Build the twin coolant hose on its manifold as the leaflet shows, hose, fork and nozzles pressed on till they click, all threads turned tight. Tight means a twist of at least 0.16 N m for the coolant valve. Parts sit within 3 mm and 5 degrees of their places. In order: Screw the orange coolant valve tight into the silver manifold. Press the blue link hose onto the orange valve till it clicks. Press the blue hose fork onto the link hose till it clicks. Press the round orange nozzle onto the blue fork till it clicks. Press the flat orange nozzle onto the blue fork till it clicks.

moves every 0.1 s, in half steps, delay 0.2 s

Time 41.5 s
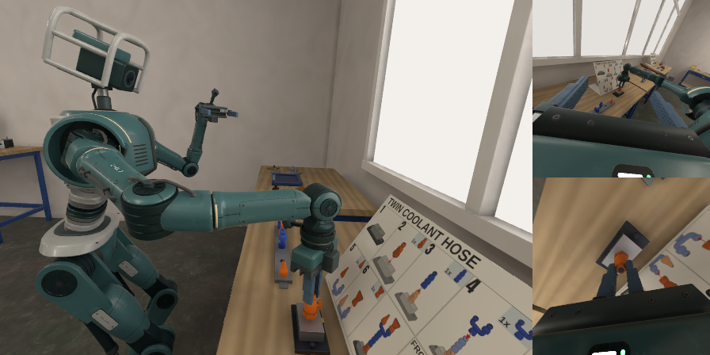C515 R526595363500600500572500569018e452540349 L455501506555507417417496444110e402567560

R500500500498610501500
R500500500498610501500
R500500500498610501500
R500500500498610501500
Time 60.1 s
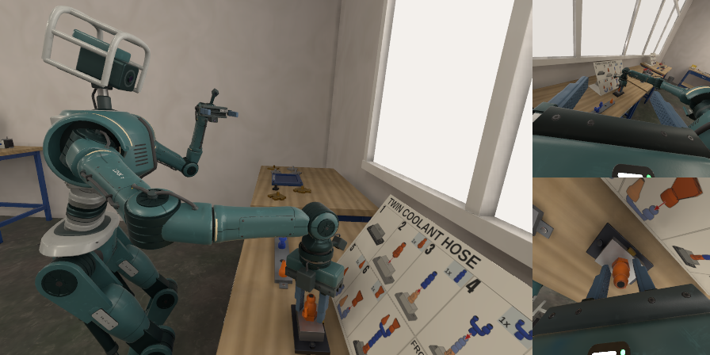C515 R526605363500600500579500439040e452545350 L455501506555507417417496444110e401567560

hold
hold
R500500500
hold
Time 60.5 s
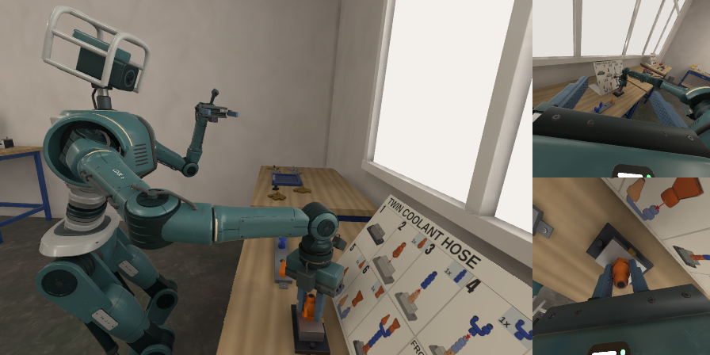C515 R526605363500600500579500439027e452545350 L455501506555507417417496444110e401567560

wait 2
R500500500500544500500
R500500500498586501500
R500500500498588501500
R500500500500576500500
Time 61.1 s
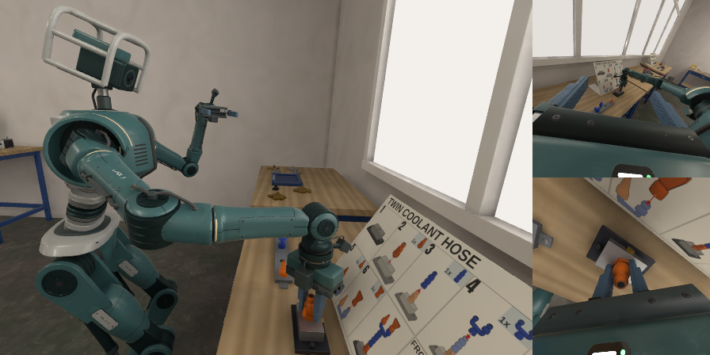C515 R526605363500600500570500429027e452545350 L455501506555507417417496444110e401567560

R500500500500564500500
R500500500498552501500
R500500500500540500500
R500500500500530500500
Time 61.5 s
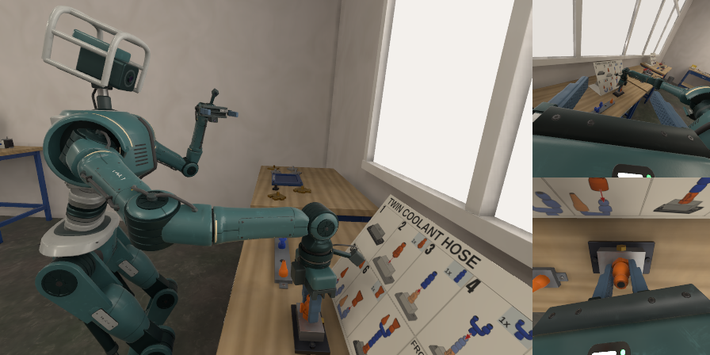C515 R526605363500600500514500401027e452546350 L455501506555507417417496444110e401567560

R500500500498518501500
hold
hold
R500500500500502500513
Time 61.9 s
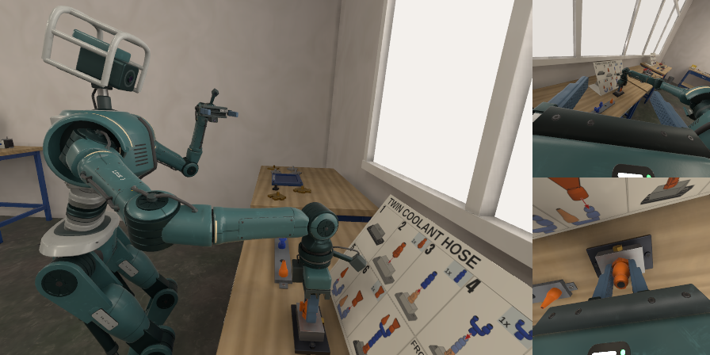C515 R526605363500600500497500400027e452546351 L455501506555507417417496444110e401567560

hold
hold
hold
R500498500
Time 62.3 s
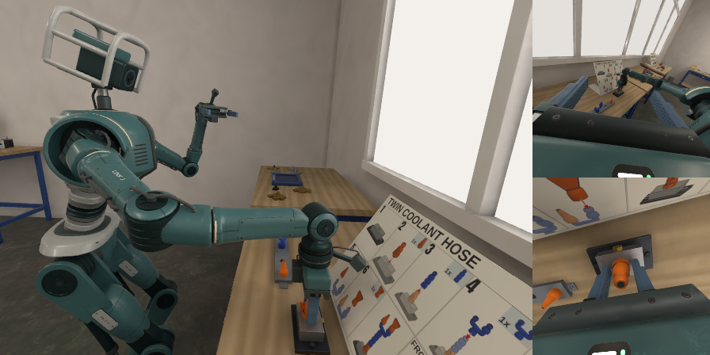C515 R526605363501600500496500400040e452546350 L455501506555507417417496444110e401567560

R500488500
R500474500
R500456500
R500444503
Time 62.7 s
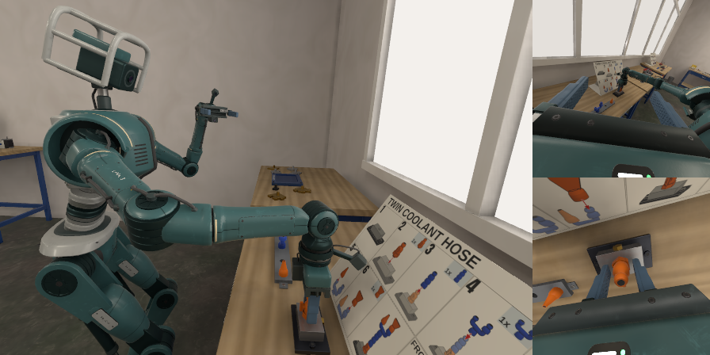C515 R526604363500600500496500400040e452546350 L455501506555507417417496444110e401567560

R499446520500498500500
R497452542502494499510
R497460569502490496500
R494466587503486492500
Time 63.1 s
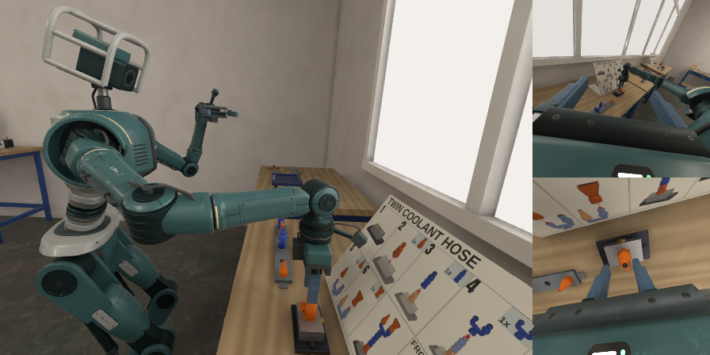C515 R526592366501600500497500400041e452543349 L455501506555507417417496444110e401567560

R493474599504484489500
R493482602504482489500
R494488606505480488500
R494490606506480489500
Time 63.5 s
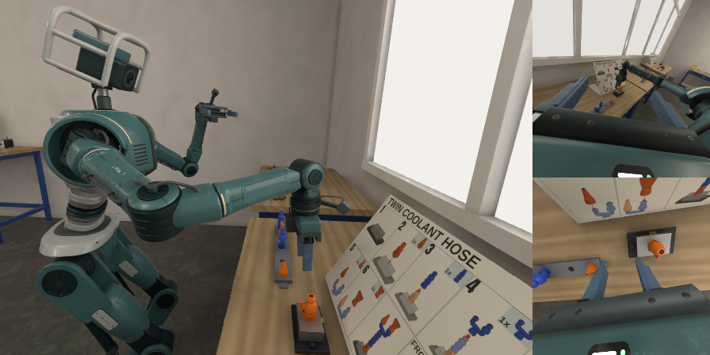C515 R525585382506600502506502400050e454542351 L455501506555507417417496444110e401567560

R494492606506478489500
R494494606507478486500
R493496607505478485500
R493498607505476485500e518520545
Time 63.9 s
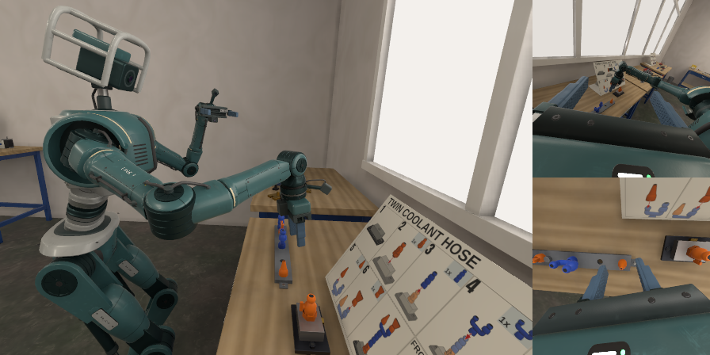C515 R523583409516598509525505403050e457544357 L455501506555507417417496444110e401567560

R494500606507476486500
R494502606507478486500
R493504607505478485500
R493504607504478486500
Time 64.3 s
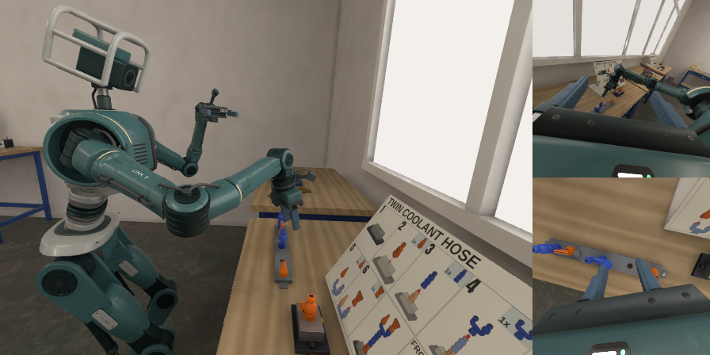C515 R522583429523596515540505408050e461548366 L455501507555507417417496444110e401567560

R493506604505480488500
R493510604506480489500
R493512604506480489500
R493512602504484489500
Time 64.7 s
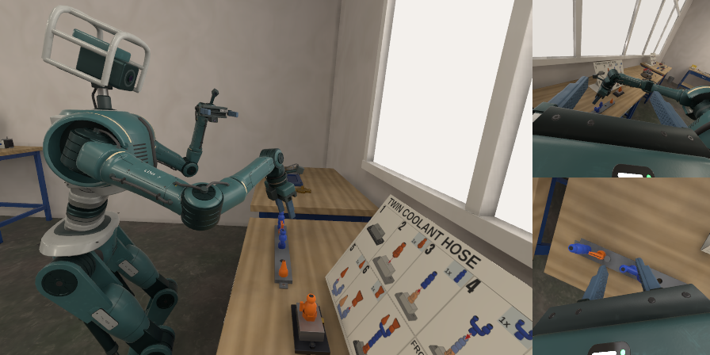C515 R521584453530593522554503416050e465550379 L455501506555507417417496444110e401567560

R492512589503488492500
R492512570503490492500
R495512549503492495500
R496510532
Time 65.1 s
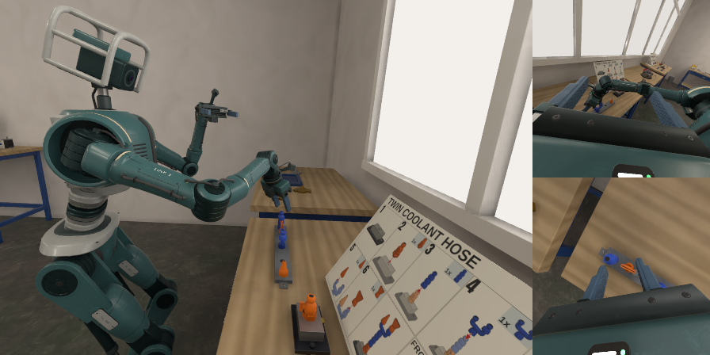C515 R519586475533590529565501424050e467552393 L455501507555507417417496444110e401567560

R499504517502498499500
hold
hold
hold
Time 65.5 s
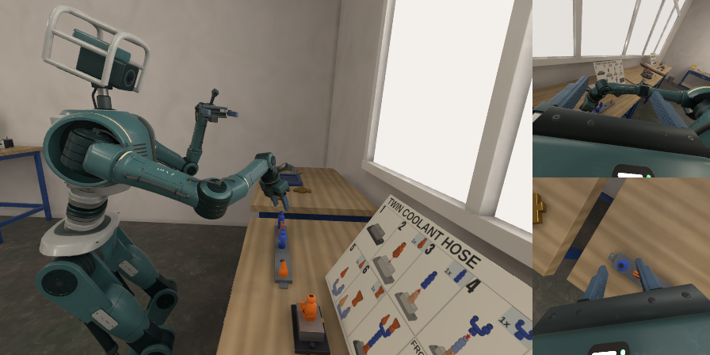C515 R518588483534588532568500426050e467552399 L455501507555507417417496444110e401567560

hold
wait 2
R507508508500500500489
R509520513
R506536510
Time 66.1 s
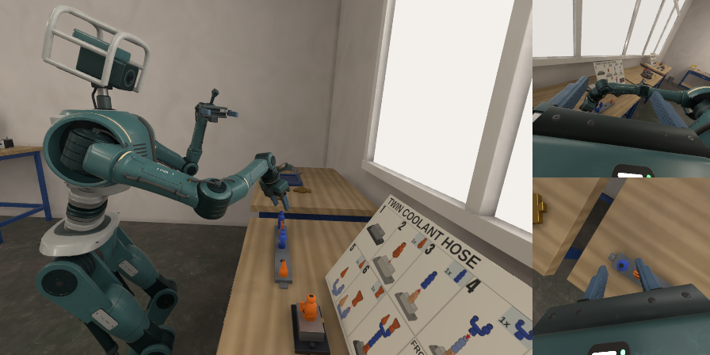C515 R518588483534588532568500426050e467553399 L455501506555507417417496444110e401567560

R504550505
R501558502
R500558500
R499548498
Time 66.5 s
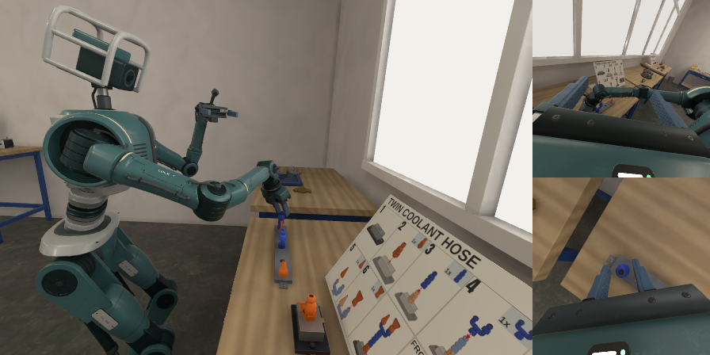C515 R520597485534588532568500426039e466555402 L455501506555507417417496444110e401567560

R500530500
R500516500
hold
hold
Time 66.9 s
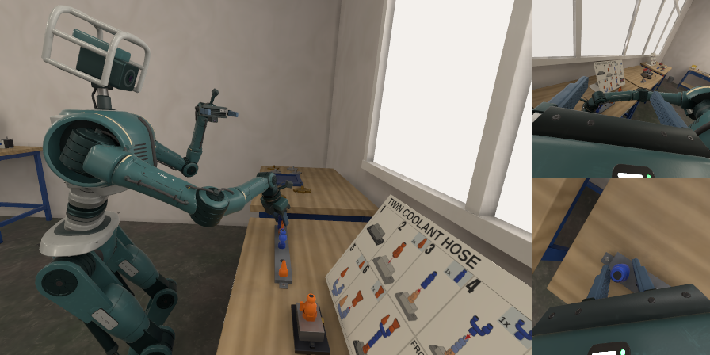C515 R520606485534588532568500427039e464559402 L455501506555507417417496444110e401567560

R500500500500500500461
hold
hold
hold
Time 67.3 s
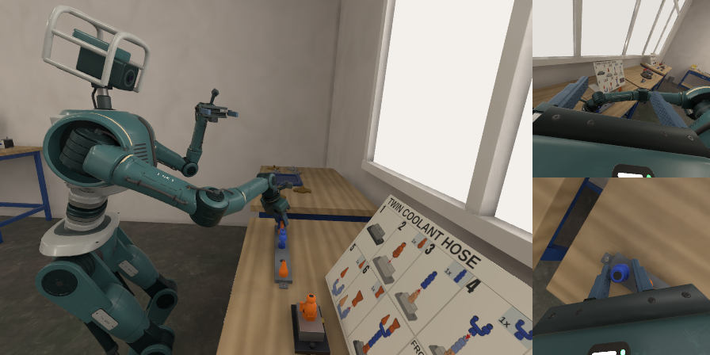C515 R520607485534588532568500427032e464559402 L455501506555507417417496444110e401567560

hold
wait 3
R500486500
R500472500
R500454494500502500500
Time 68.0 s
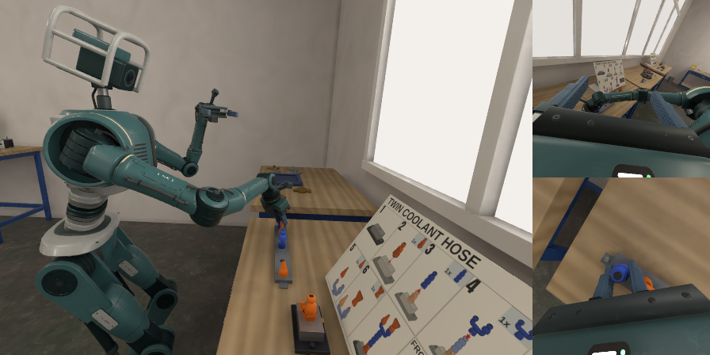C515 R520607485534588532568500427026e464559402 L455501506555507417417496444110e401567560

R501442483498504501500
R501432465500508500500
R502430445500512500500
R503442421500514500500
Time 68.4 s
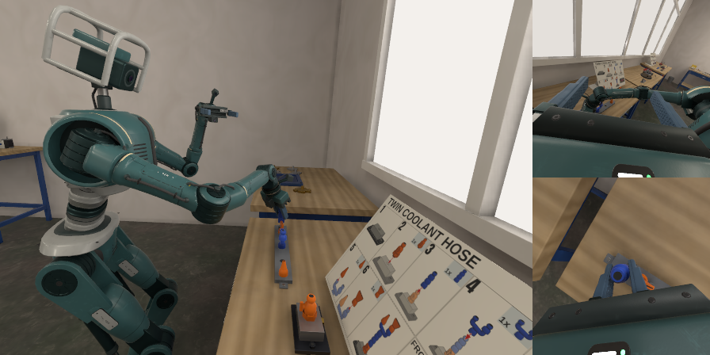C515 R520597483535588531567500425026e465556400 L455501507555507417417496444110e401567560

R504456407498516501500
R503472400498518501500
R504480398500518500500
R503488394500520500500
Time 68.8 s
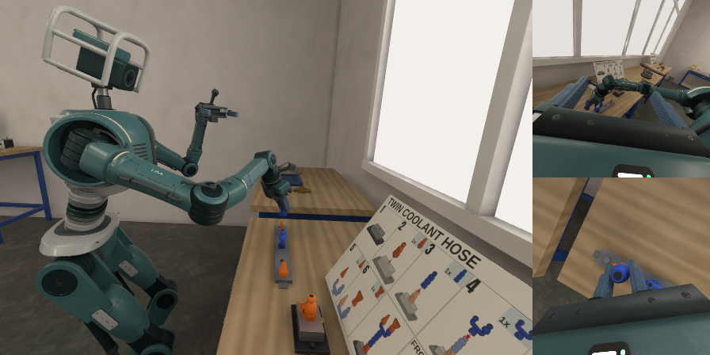C515 R520585470538588528560500420026e466552387 L455501507555507417417496444110e401567560

R503492394498520501500
R503496394498522501500
R505498393500522500500
R503502394500522500500
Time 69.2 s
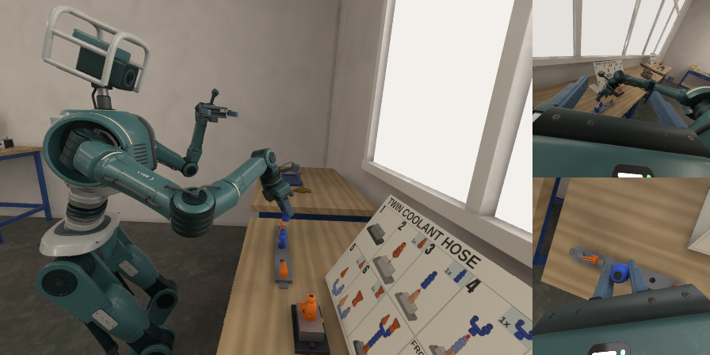C515 R521581444542588522546500411026e462550369 L455501506555507417417496444110e401567560

R504502395500522500500
R503504394498522501500
R503504394498522501500
R503504394500520500500
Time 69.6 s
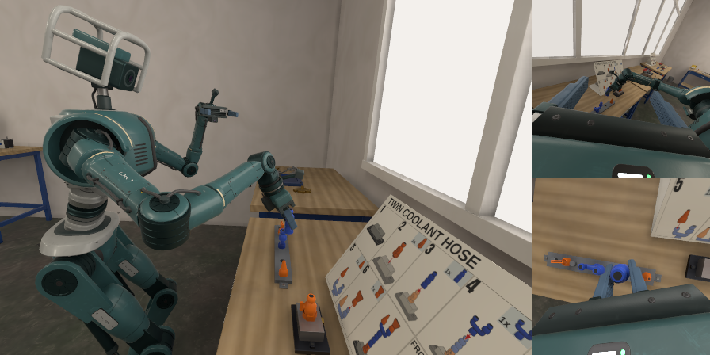C515 R521581421545588514530500405026e454548354 L455501506555507417417496444110e401567560

R503504394500520500500
R502506392500520500500
R502506392500520500500
R502504395500518500500
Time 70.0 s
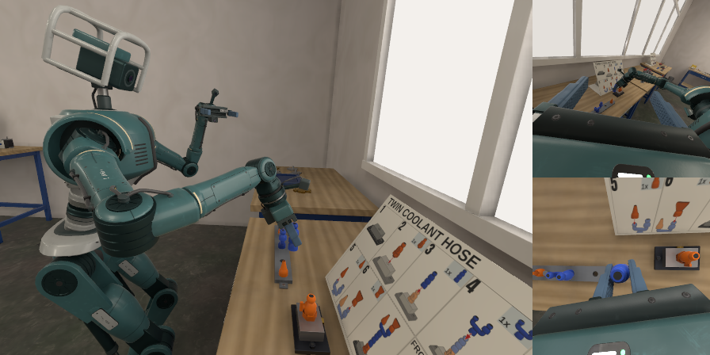C515 R522582398547588507515500401026e444544341 L455501506555507417417496444110e401567560

R501504401500516500500
R503502415500512500500
R502502429498510501500
R499502448498506501500
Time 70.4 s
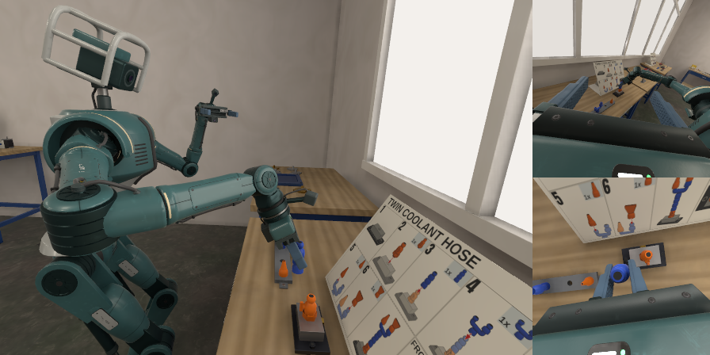C515 R522582377547588501503500400026e434538333 L455501506555507417417496444110e401567560

R501500465500504500500
R500500482
R500500494
hold
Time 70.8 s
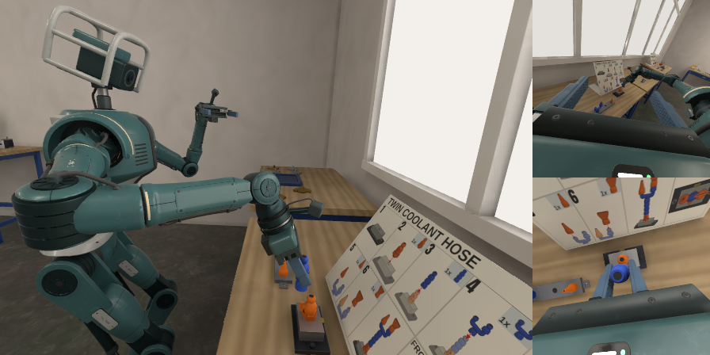C515 R523583363547588498496500400026e430535330 L455501506555507417417496444110e401567560

hold
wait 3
R507502502
R514504504
R518506506
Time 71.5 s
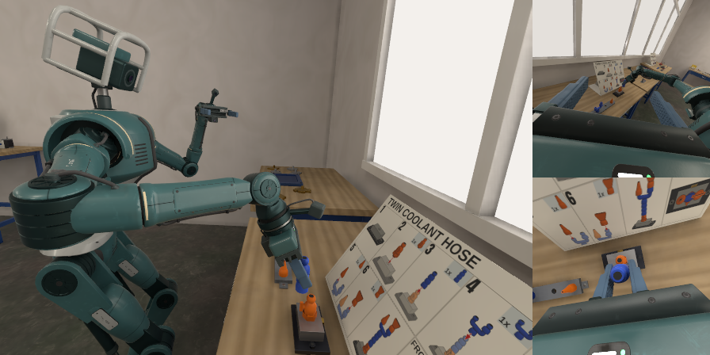C515 R523583362547588498496500400026e430534329 L455501506555507417417496444110e401567560

R517506504
R515506502
R515510502
R510514502
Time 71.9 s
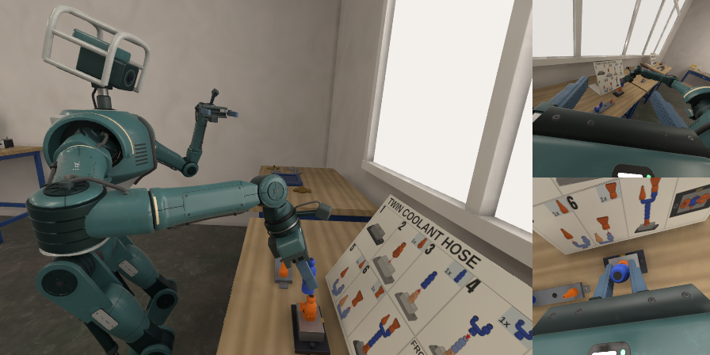C515 R526584363547588498496500400026e433537331 L455501506555507417417496444110e401567560

R504518502
R502520499
R500520500
R500518500
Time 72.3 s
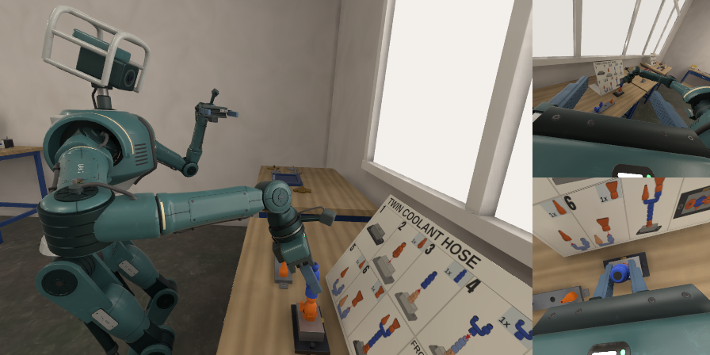C515 R528587363547588498496500400026e434539333 L455501506555507417417496444110e401567560

R500518500
R500520500
R500520500
R500528500
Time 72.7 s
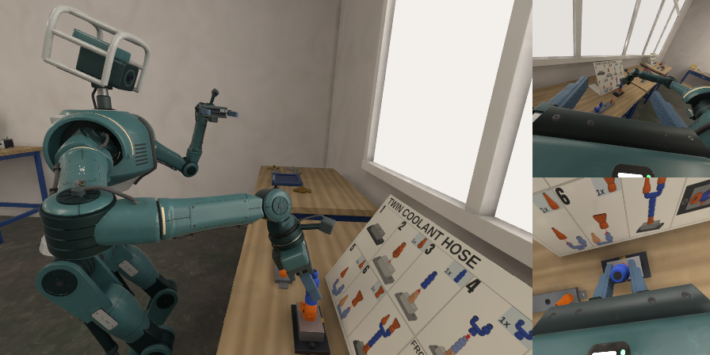C515 R528591363547588498496500400026e434540333 L455501507555507417417496444110e401567560

R500534500
R500538500
R501540502
hold
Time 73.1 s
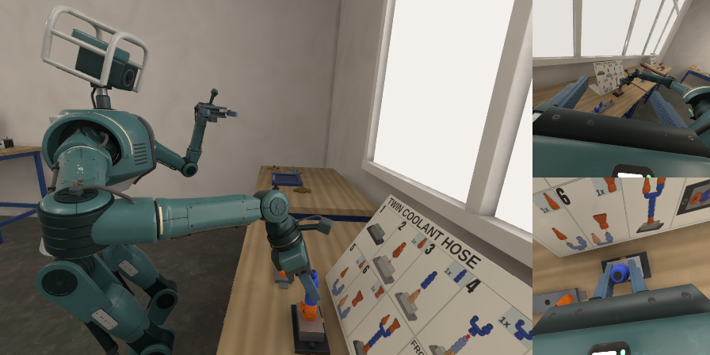C515 R528591363548588498496500400026e434540333 L455501507555507417417496444110e401567560

hold
R500520500
R500502500
R500496500
R498492501
hold
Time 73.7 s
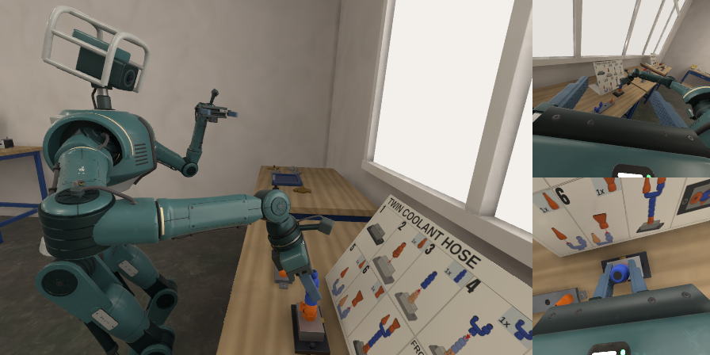C515 R528591363547588498496500400026e434540333 L455501507555507417417496444110e401567560

hold
R500494500
R498498501500500500514
hold
hold
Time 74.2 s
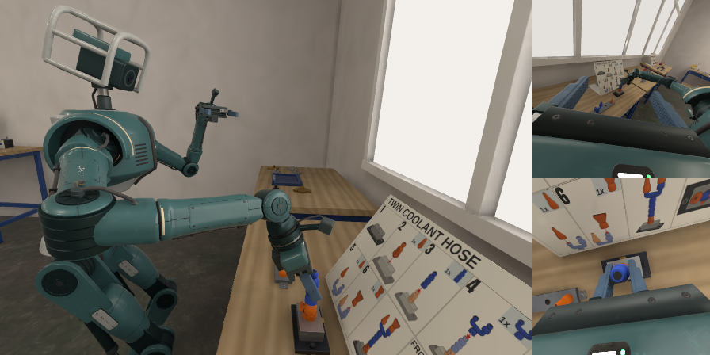C515 R528591363547588498496500400026e434540333 L456501506555507417417496444110e401567560

R500504500
R500502500
R500488500
R500470500
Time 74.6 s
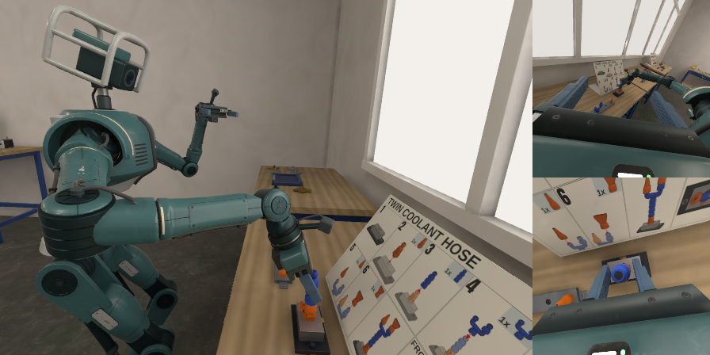C515 R528591363547588498496500400040e434540333 L455501506555507417417496444110e401567560

R500450500
R498436501
R498430515
R495436534498498501540
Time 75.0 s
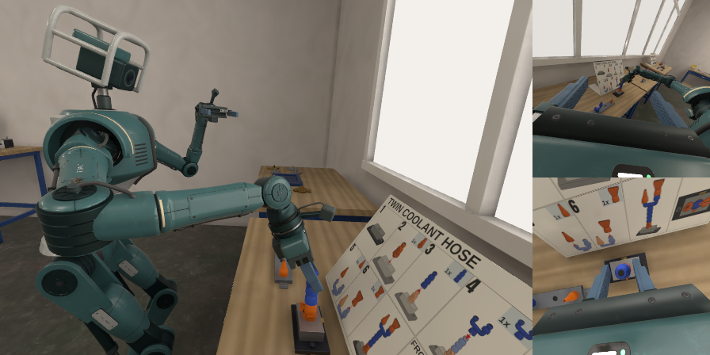C515 R528585363547588498496500400040e434538333 L455501506555507417417496444110e401567560

R492452560498498501540
R488470584500500500540
R485488598501502502537
R486502605
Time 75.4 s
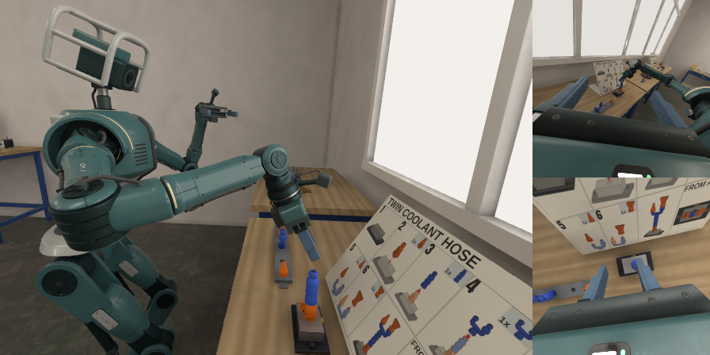C515 R527570373547588498496500400054e438538335 L455501506555507417417496444110e401567560

R486514605
R484522607e543522550
R484526607
R484528607
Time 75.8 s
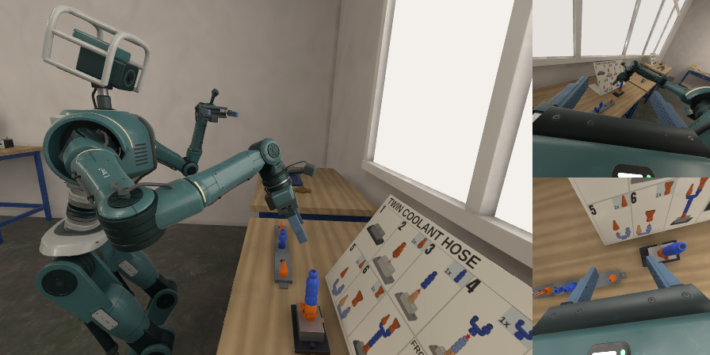C515 R523572396546589498495500400086e447543344 L455501506555507417417496444110e401567560

R484532604
R485534601498500501500
R485536601
R486536597
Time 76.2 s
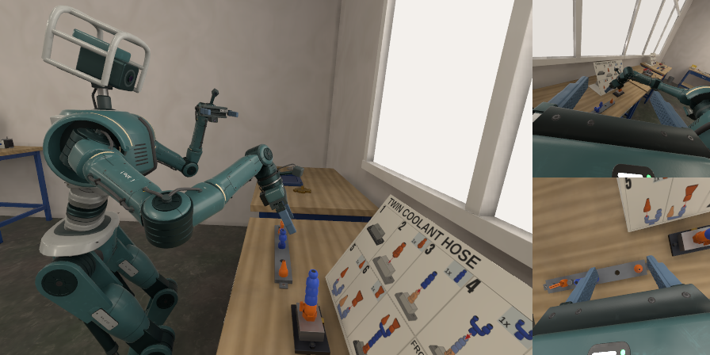C515 R520578419546589498495500400086e456548357 L455501506555507417417496444110e401567560

R487534586
R488530569
R491522550
R495516534
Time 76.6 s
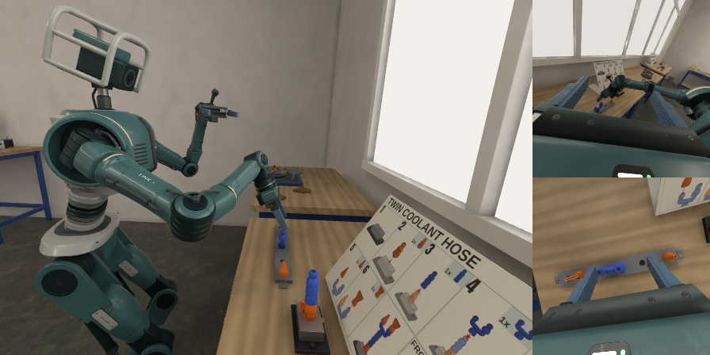C515 R517586439546589497495499400086e462554373 L455501507555507417417496444110e401567560

R497508518
hold
hold
hold
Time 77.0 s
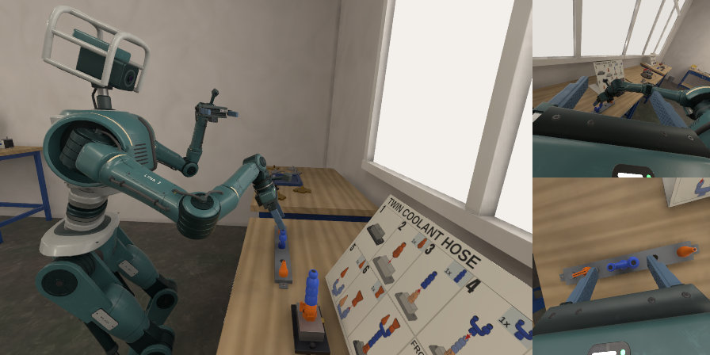C515 R516588446546589497495499400086e463556379 L455501507555507417417496444110e401567560

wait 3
R507508499
R513518499
R511532501501500502500
R507544502
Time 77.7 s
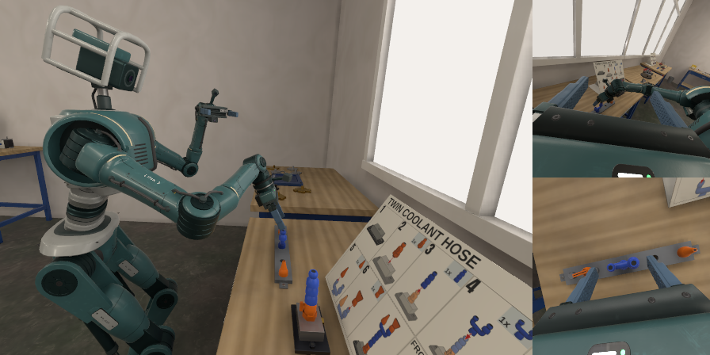C515 R517589445546589498495500400086e463556379 L455501506555507417417496444110e401567560

R503546500
R502544499
R500534500
R498524501
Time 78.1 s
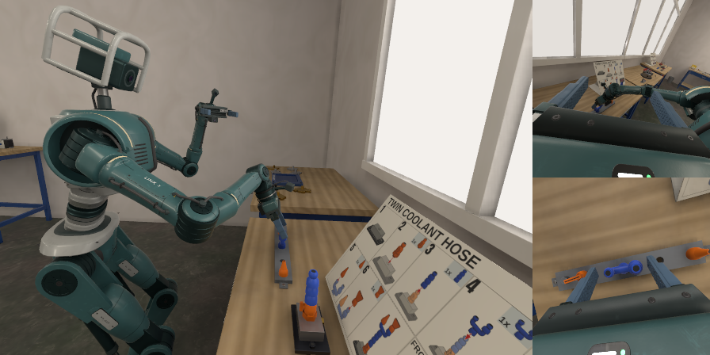C515 R518598446545589498495500400086e462559380 L455501506555507417417496444110e401567560

R500512500
hold
hold
R500498500500500500460
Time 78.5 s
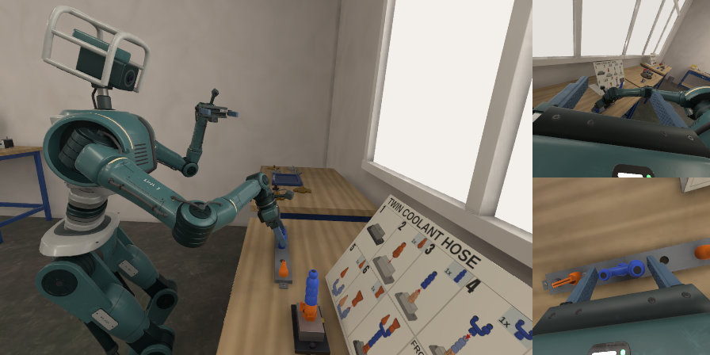C515 R518603446545589498495500400086e460561380 L455501506555507417417496444110e401567560

R500500500500500500460
R500500500500500500460
R500500500500500500460
R500500500500500500490
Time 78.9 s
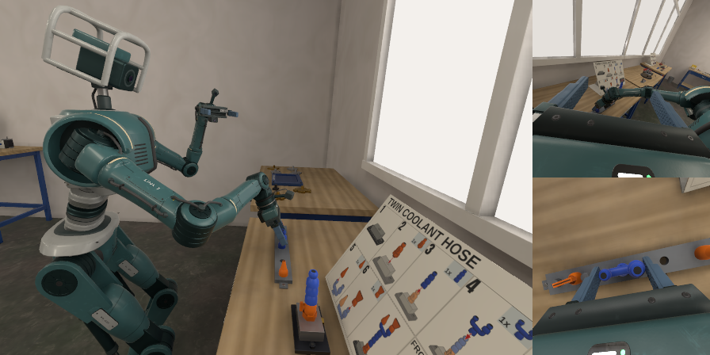C515 R518603445545589498495500400073e460561380 L455501506555507417417496444110e401567560

R500500500500500500490
R500500500500500500490
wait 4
R500488500
R500474497
R501460489
R502452475
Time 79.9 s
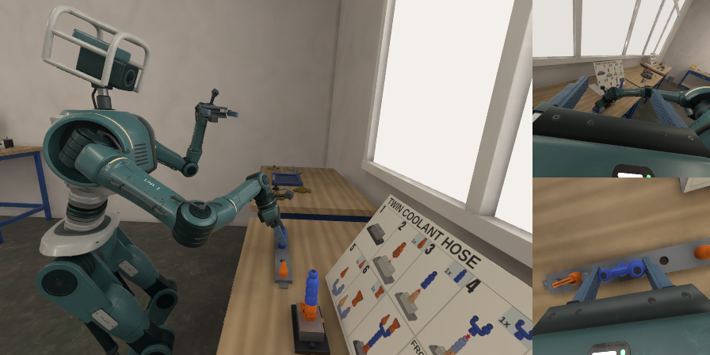C515 R518602446545589498495500400072e461561380 L455501506555507417417496444110e401567560

R502448453
R505448432
R504452417
R505454411
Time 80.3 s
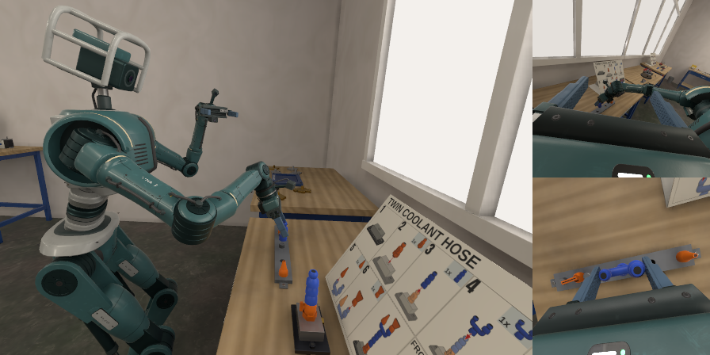C515 R519594442545589498496500400072e461557375 L455501507555507417417496444110e401567560

R505456408
R505460408
R505464405
R505466405
